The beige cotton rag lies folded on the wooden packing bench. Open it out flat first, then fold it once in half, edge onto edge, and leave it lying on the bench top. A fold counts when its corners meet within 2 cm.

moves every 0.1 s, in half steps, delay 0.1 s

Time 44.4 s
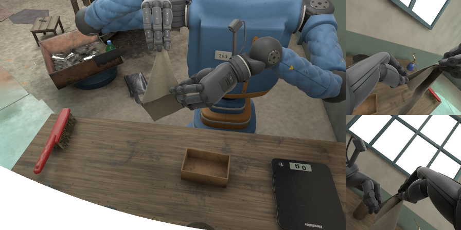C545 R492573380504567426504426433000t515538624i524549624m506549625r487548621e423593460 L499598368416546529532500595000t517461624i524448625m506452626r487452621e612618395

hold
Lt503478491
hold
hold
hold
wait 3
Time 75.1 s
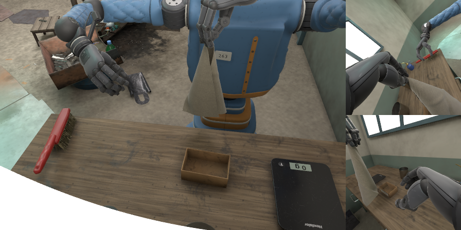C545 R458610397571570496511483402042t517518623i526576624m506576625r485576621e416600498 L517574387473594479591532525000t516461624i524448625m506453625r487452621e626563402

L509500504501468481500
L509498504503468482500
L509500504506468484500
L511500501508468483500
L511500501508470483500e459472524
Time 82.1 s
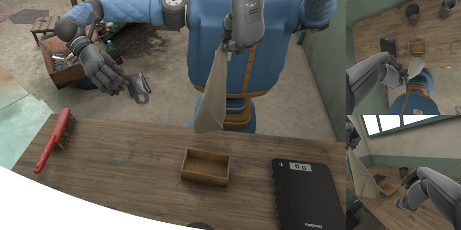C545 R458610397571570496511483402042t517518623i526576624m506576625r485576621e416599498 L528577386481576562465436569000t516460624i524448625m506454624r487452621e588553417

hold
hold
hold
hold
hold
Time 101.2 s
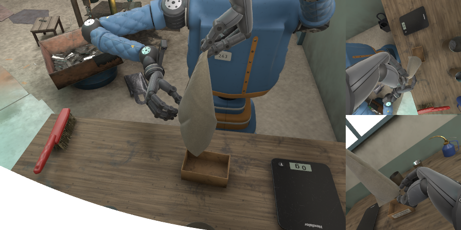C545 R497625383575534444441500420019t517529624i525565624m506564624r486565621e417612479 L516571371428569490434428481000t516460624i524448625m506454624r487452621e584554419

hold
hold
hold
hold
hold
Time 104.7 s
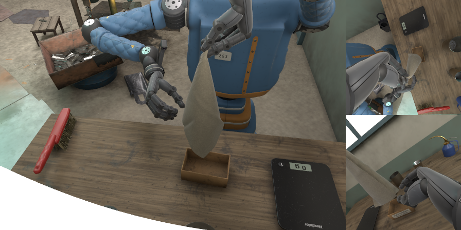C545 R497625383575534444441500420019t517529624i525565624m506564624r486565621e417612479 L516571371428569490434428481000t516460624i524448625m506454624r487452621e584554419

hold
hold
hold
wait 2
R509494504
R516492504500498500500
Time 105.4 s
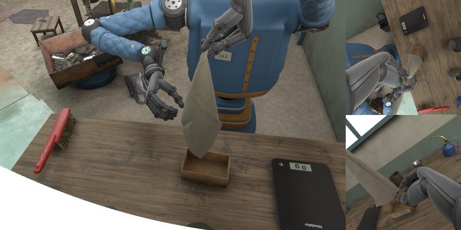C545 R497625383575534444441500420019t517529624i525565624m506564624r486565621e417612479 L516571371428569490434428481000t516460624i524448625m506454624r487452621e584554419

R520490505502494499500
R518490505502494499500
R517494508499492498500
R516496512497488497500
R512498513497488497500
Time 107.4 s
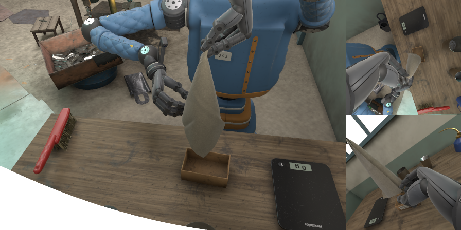C545 R503624386583531454452501413019t517529624i525565624m506564624r486565621e417612480 L516571371428569490434428481000t516460624i524448625m506454624r487452621e584554419

hold
hold
hold
hold
hold
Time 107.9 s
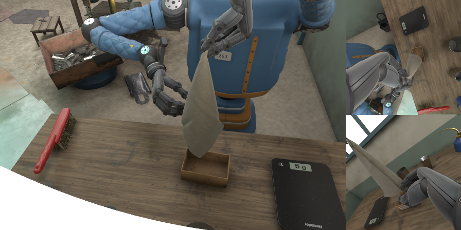C545 R503624386583531454452501413019t517529624i525565624m506564624r486565621e417612480 L516571371428569490434428481000t516460624i524448625m506454624r487452621e584554419

hold
R498496492498500501500
R491496484
R493496483
R500494485
R509490489
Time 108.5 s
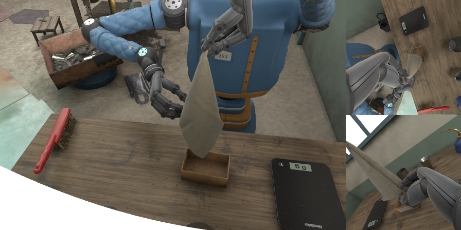C545 R502624383583531454452500412019t517529624i525565624m506564624r486565621e417612479 L516571371428569490434428481000t516460624i524448625m506454624r487452621e584554419

R515488496
R519488501
R518488505
R512492511
R507498519498498501500
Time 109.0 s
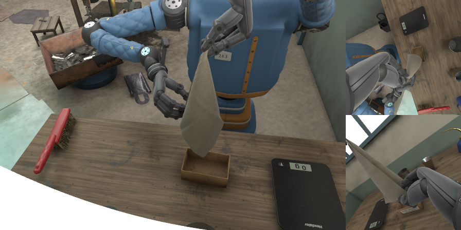C545 R505622382583531454452500413019t517529624i525565624m506564624r486565621e418613475 L516571371428569490434428481000t516460624i524448625m506454624r487452621e584554419

R502504522498496501500
R501506525500492500500
R500508523500490500500
R499506519500492500500
hold
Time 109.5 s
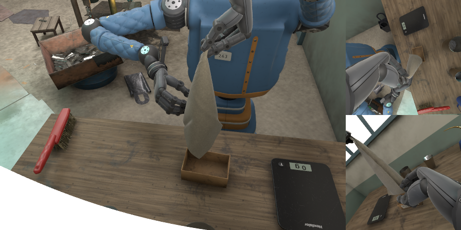C545 R505623387585531458456499410019t517529624i525565624m506564624r486565621e417612480 L516571372428569490434428481000t516460624i524448625m506454624r487452621e584554419

R501498504500498500500
R502498501
hold
hold
hold
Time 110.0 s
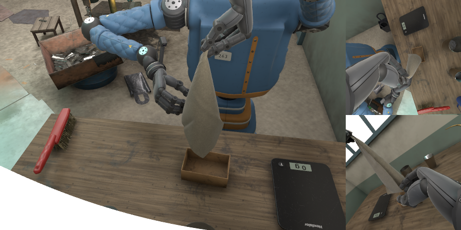C545 R505624389586531460458500409019t517529624i525565624m506564624r486565621e417612482 L516571371428569490434428481000t516460624i524448625m506454624r487452621e584554419

hold
hold
hold
hold
hold
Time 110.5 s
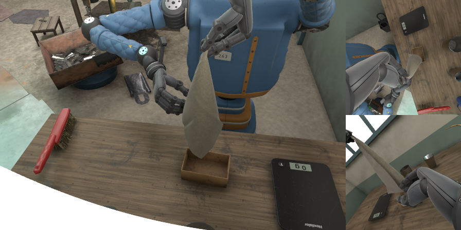C545 R505624389586531460458500409019t517529624i525565624m506564624r486565621e417612482 L516571371428569490434428481000t516460624i524448625m506454624r487452621e584554419

hold
hold
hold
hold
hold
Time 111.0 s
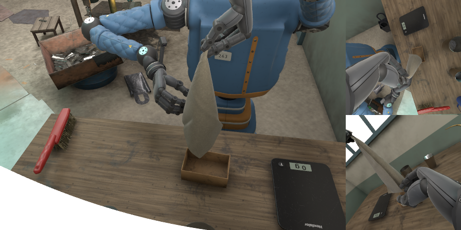C545 R505624389586531460458500409019t517529624i525565624m506564624r486565621e417612482 L516571371428569490434428481000t516460624i524448625m506454624r487452621e584554419

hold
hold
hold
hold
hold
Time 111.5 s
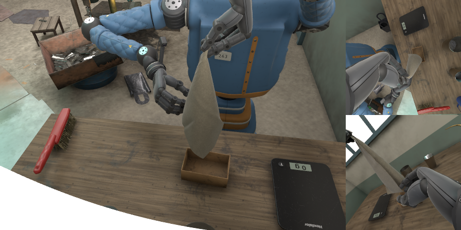C545 R505624389586531460458500409019t517529624i525565624m506564624r486565621e417612482 L516571371428569490434428481000t516460624i524448625m506454624r487452621e584554419

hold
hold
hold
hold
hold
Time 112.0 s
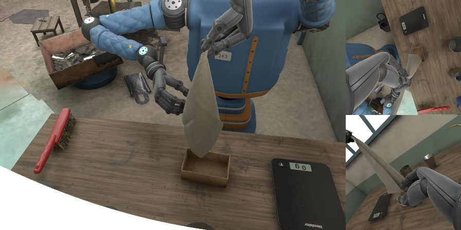C545 R505624389586531460458500409019t517529624i525565624m506564624r486565621e417612482 L516571371428569490434428481000t516460624i524448625m506454624r487452621e584554419

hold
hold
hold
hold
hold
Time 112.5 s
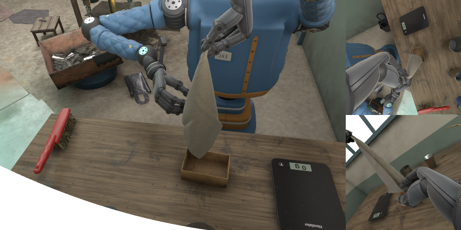C545 R505624389586531460458500409019t517529624i525565624m506564624r486565621e417612482 L516571371428569490434428481000t516460624i524448625m506454624r487452621e584554419

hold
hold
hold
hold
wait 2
R508492500
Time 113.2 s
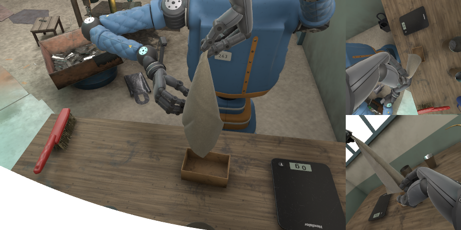C545 R505624389586531460458500409019t517529624i525565624m506564624r486565621e417612482 L516571371428569490434428481000t516460624i524448625m506454624r487452621e584554419

R513486496
R515482496
R513484496
R511494501
R505504503
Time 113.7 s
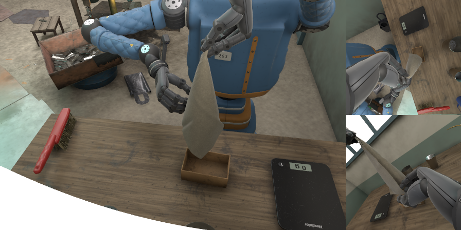C545 R508621387586531460458500409019t517529624i525565624m506564624r486565621e418612478 L516571371428569490434428481000t516460624i524448625m506454624r487452621e584554419

R503510503
R501512504
hold
hold
hold
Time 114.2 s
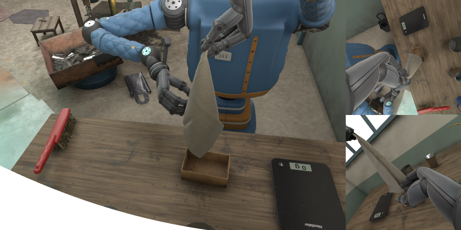C545 R508624388586531460458499409019t517529624i525565624m506564624r486565621e418613479 L516571371428569490434428481000t516460624i524448625m506454624r487452621e584554419

hold
hold
hold
hold
R502498501502500501500t500506499i500498500m500497500r500496500
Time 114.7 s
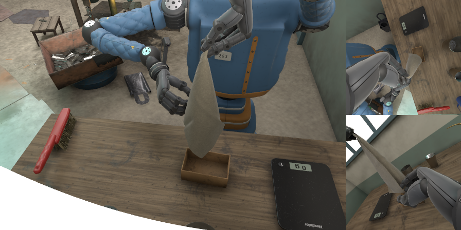C545 R508624388586531460458500409019t517529624i525565624m506564624r486565621e418613479 L516571371428569490434428481000t516460624i524448625m506454624r487452621e584554419

Ri500497500m500496500r500495500
R502496501t500506499i500496500m500496500
Rt500504500i500496500m500495500r500495500
R502496499i500496500m500495500r500495500
Rt500503500i500496500m500495500r500495500
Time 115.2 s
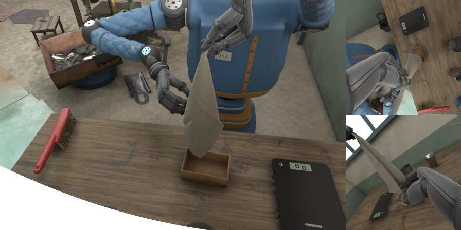C545 R508624388586532460458500409008t517535623i525561624m506560624r486559621e418613478 L516571371428569490434428481000t516460624i524448625m506454624r487452621e584554419

R504496499t500503500i500496500m500495500r500495500
Rt500504500i500496500m500495500r500495500
Ri500496500m500495500r500495500
Rt500504500i500496500m500495500r500495500
Rt500504500i500495500m500495500r500496500
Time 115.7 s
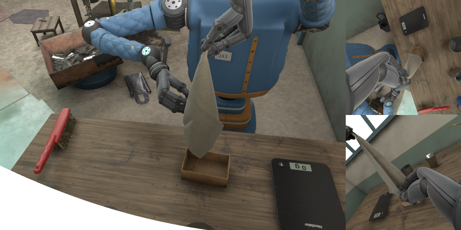C545 R508623387586532460458500409000t517539624i524555625m506552625r487552621e418613478 L516571371428569490434428481000t516460624i524448625m506454624r487452621e584554419

Rt500506500i500495500
Ri499494499
Rt501509497m500495498
Rt502517494i499490496m500493496
Rt503524490i499486494m500491495
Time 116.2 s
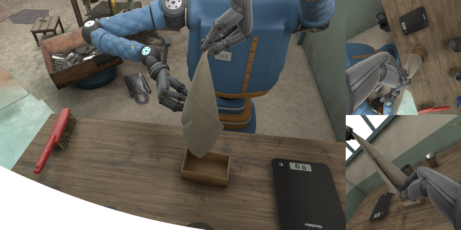C545 R508623387586532460458500409000t517539625i524552625m506550626r487548621e418613478 L516571371428569490434428481000t516460624i524448625m506454624r487452621e584554419

Rt503525490
hold
hold
hold
hold
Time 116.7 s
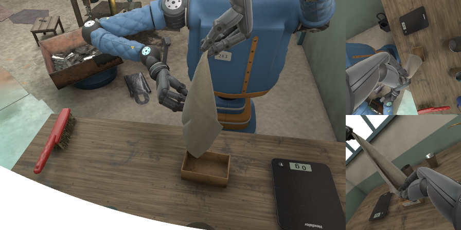C545 R508623387586532460458500409000t517541624i524552625m506549626r487548621e418613478 L516571371428569490434428481000t516460624i524448625m506454624r487452621e584554419

hold
hold
hold
hold
hold
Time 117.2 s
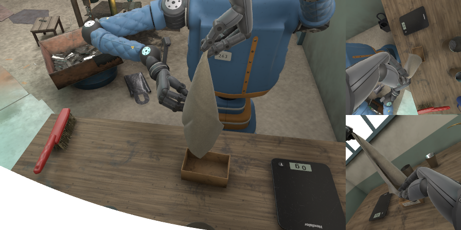C545 R508623387586532460458500409000t517541624i524552625m506549626r487548621e418613478 L516571371428569490434428481000t516460624i524448625m506454624r487452621e584554419

hold
hold
hold
hold
hold
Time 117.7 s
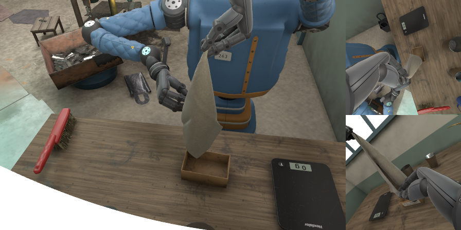C545 R508623387586532460458500409000t517541624i524552625m506549626r487548621e418613478 L516571371428569490434428481000t516460624i524448625m506454624r487452621e584554419

hold
R487490499497496511500 L505498503496502501500
R472480497496494522500 L505498505492504502500
R460474499495492526500 L506498507492504502500
R454470498495492526500 L506498507492504502500
R443464497495492526500 L505498505490502503500
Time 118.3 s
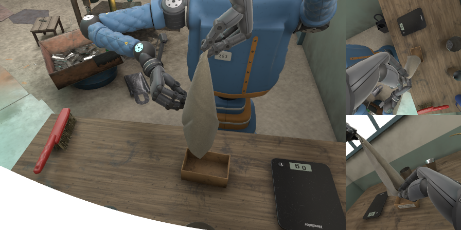C545 R502621387583542463462493408000t517541624i524552625m506549626r487548621e417608482 L517571372427567489434426486000t516460624i524448625m506454624r487452621e589552418

R438460495495492526500 L505500505490504503500
R436458495494492524500 L506504507490504503500
R434456494495492526500 L504508507490504503500
R436452493494492529500 L504514505490508503500
R438450493494490529500 L502520506487514506500
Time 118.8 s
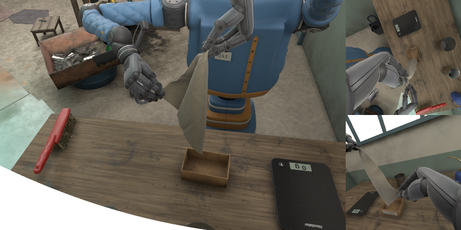C545 R484611385573559466472481406000t516542624i524552625m506549626r487548621e416601490 L517573372425565485435424495000t516460624i524448625m506454624r487452621e598549416

R443448491494490531500 L500528506486518508500
R449446489494490531500 L498532507486518508500t503479492
R453446488494490531500 L495540505486518508500
R457446487492492531500e501484468 L491546507486518508500
R467446485492492531500e504480463 L488552508486518508500
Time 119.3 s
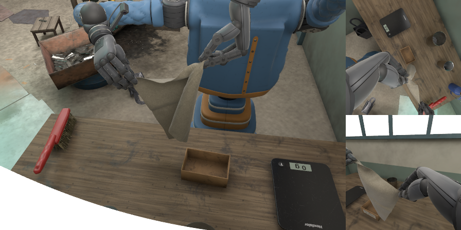C545 R467598382557576469488470405000t516542624i524552625m506549626r487548621e416598488 L515581374419558490441420515000t516460624i524448625m506454624r487452621e609550412

R474446482494492529500 L483558507486518508500
R484450482494492529500 L477564507484516509500e506520484
R492452479494492529500 L471568506481516507500
R503454481494492529500 L467572509481516507500
R515462479495492526500 L463574508481516507500
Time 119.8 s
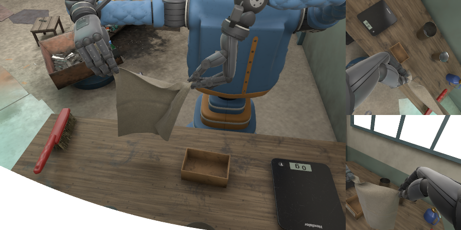C545 R459585377536587467505463407000t516542624i524552625m506549625r487548621e418593477 L509598375414550495452420536000t516460624i524448625m506453624r487452621e612556407

R528470480494492524500 L459572509481514507500
R536478481496494522500 L458568512483510505500e460524492
R540488487497496518500 L458560514487508504500e450504508
R540494489496496514500 L461550515488508503500e428456547
R539496491495496512500 L468540511486506502500e407426584
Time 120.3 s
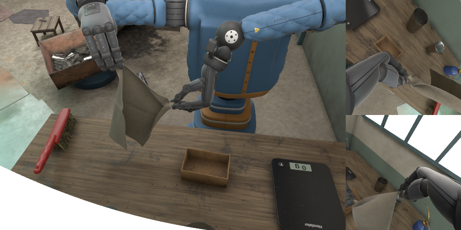C545 R465578371519592466519463409000t516542624i524552625m506549625r487548621e422587466 L497618378411545499462425553000t516460624i524448625m506453624r487452621e604561406

R534496495496496514500 L477530507484506502500e402438596
R526498497497496511500 L488518501487504504500e426470571
Le466494528
L502498499
hold
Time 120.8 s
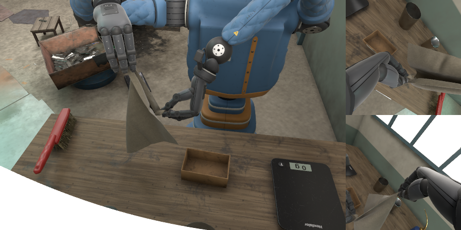C545 R472579368511593464526462411000t516542624i524552625m506549625r487548621e424585461 L491626379409542498466430563000t516460624i524448625m506453624r487452621e584547425

hold
hold
hold
hold
L501496502
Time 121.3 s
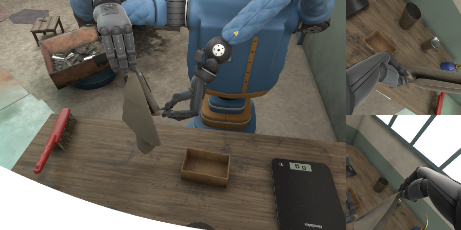C545 R472579368511593464526462411000t516542624i524552625m506549625r487548621e424585461 L490626379409542498466430563000t516460624i524448625m506454624r487452621e584547425

hold
hold
L503498503
hold
hold
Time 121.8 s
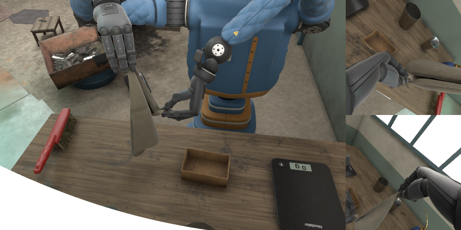C545 R472579369511593464526462411000t516542624i524552625m506549625r487548621e424585461 L490626379409542498466430563000t516460624i524448625m506454624r487452621e584548425

hold
hold
hold
hold
hold
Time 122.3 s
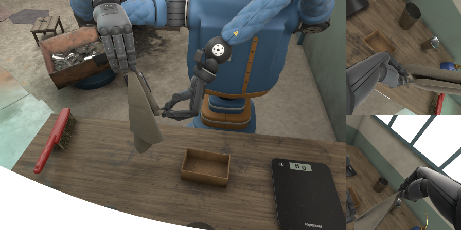C545 R472579369511593464526462411000t516542624i524552625m506549625r487548621e424585461 L490626379409542498466430563000t516459624i524448625m506453624r487452621e584548425

hold
hold
hold
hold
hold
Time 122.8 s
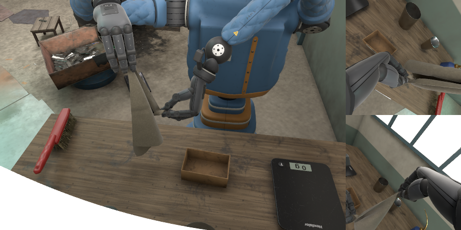C545 R472579369511593464526462411000t516542624i524552625m506549625r487548621e424585461 L490626379409542498466430563000t516459624i524448625m506453624r487452621e584548425

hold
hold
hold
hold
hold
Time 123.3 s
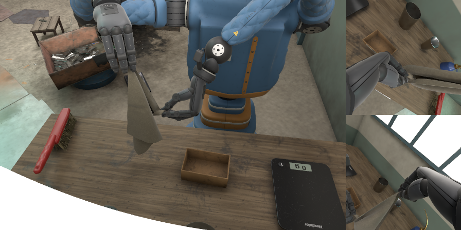C545 R472579369511593464526462411000t516542624i524552625m506549625r487548621e424585461 L490626379409542498466430563000t516459624i524448625m506453624r487452621e584548425

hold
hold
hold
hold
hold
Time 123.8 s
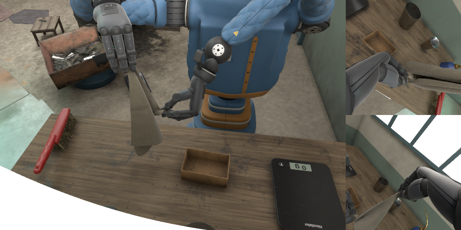C545 R472579369511593464526462411000t516542624i524552625m506549625r487548621e424585461 L490626379409542498466430563000t516459624i524448625m506453624r487452621e584548425

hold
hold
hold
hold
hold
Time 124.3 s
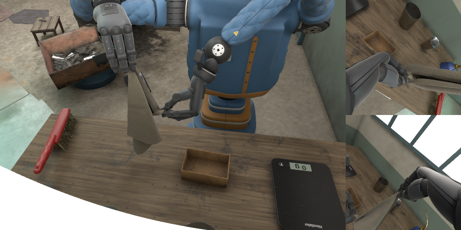C545 R472579369511593464526462411000t516542624i524552625m506549625r487548621e424585461 L490626379409542498466430563000t516459624i524448625m506453624r487452621e584548425

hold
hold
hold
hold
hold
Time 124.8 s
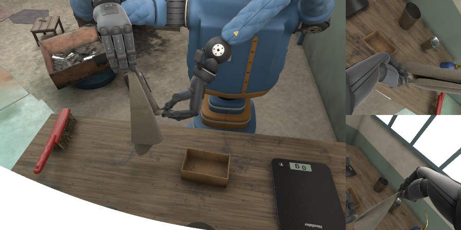C545 R472579369511593464526462411000t516542624i524552625m506549625r487548621e424585461 L490626379409542498466430563000t516459624i524448625m506453624r487452621e584548425

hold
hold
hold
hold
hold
